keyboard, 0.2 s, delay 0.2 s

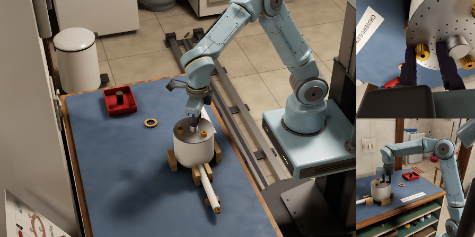R 27 1138 1433, -1 100 0, -27 0 -96, 26. Camera 2172, -2 62 78, 100 3 0

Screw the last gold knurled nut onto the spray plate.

> x26
